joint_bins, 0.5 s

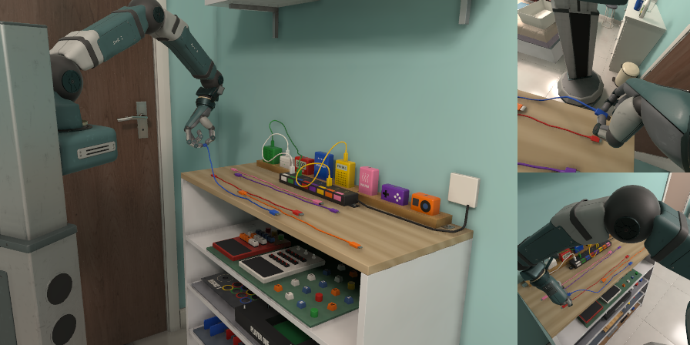R joints 5 55 71 81 -130, 564 -75 106, -6 -46 -89, -69 66 -29, 2, tips 18 34 106, 19 58 108, 7 45 63. Torso joints 712. Base. Camera -671 -816 376, 89 39 -24, 41 -91 1

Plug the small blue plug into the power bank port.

153 100 162 96 171 1 128 130 127 128 127 128 128 128 128 128 128 128 128
